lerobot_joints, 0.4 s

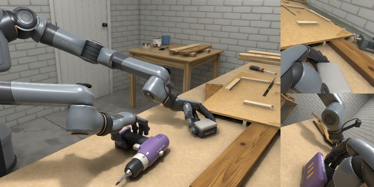R joints 67 -7 -48 35 103 -40 -69, 606 277 32, 9 46 -88, 5 88 46, 42, tips 16 16 123, 26 72 125, 6 78 124, -16 85 121. L joints 31 57 -26 58 -156 31 -69, 734 514 28, 74 -21 -64, -27 -96 0, 73, tips 17 -4 125, 28 -94 126, 6 -93 124, -13 -40 60. Torso joints 698. Camera 1113 -257 448, -62 71 -34, 75 66 0
{"right_j1.pos": 67.3, "right_j2.pos": -6.9, "right_j3.pos": -47.9, "right_j4.pos": 35.0, "right_j5.pos": 103.4, "right_j6.pos": -40.3, "right_j7.pos": -69.3, "right_grip.pos": 44, "right_thumb_x.pos": 15.6, "right_thumb_y.pos": 16.3, "right_thumb_z.pos": 123.2, "right_index_x.pos": 25.8, "right_index_y.pos": 72.3, "right_index_z.pos": 124.6, "right_middle_x.pos": 5.6, "right_middle_y.pos": 78.3, "right_middle_z.pos": 124.2, "right_ring_x.pos": -16.0, "right_ring_y.pos": 85.0, "right_ring_z.pos": 121.2, "left_j1.pos": 30.8, "left_j2.pos": 56.7, "left_j3.pos": -25.7, "left_j4.pos": 57.8, "left_j5.pos": -156.0, "left_j6.pos": 31.2, "left_j7.pos": -69.3, "left_grip.pos": 76, "left_thumb_x.pos": 16.9, "left_thumb_y.pos": -4.0, "left_thumb_z.pos": 125.5, "left_index_x.pos": 27.9, "left_index_y.pos": -94.1, "left_index_z.pos": 125.7, "left_middle_x.pos": 5.6, "left_middle_y.pos": -92.9, "left_middle_z.pos": 124.5, "left_ring_x.pos": -13.3, "left_ring_y.pos": -40.4, "left_ring_z.pos": 60.3, "t1.pos": 698.2}

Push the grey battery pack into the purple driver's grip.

{"right_j1.pos": 66.9, "right_j2.pos": -6.7, "right_j3.pos": -47.8, "right_j4.pos": 35.5, "right_j5.pos": 103.5, "right_j6.pos": -40.2, "right_j7.pos": -69.4, "right_grip.pos": 29, "right_thumb_x.pos": 19.7, "right_thumb_y.pos": 45.3, "right_thumb_z.pos": 116.2, "right_index_x.pos": 23.9, "right_index_y.pos": 53.7, "right_index_z.pos": 119.5, "right_middle_x.pos": 5.6, "right_middle_y.pos": 68.9, "right_middle_z.pos": 122.1, "right_ring_x.pos": -16.0, "right_ring_y.pos": 80.5, "right_ring_z.pos": 121.1, "left_j1.pos": 30.2, "left_j2.pos": 58.6, "left_j3.pos": -25.2, "left_j4.pos": 60.9, "left_j5.pos": -154.7, "left_j6.pos": 33.3, "left_j7.pos": -69.2, "left_grip.pos": 61, "left_thumb_x.pos": 18.3, "left_thumb_y.pos": -26.7, "left_thumb_z.pos": 125.9, "left_index_x.pos": 26.9, "left_index_y.pos": -83.4, "left_index_z.pos": 127.1, "left_middle_x.pos": 5.6, "left_middle_y.pos": -75.4, "left_middle_z.pos": 122.6, "left_ring_x.pos": -13.2, "left_ring_y.pos": -41.4, "left_ring_z.pos": 57.3, "t1.pos": 698.2}
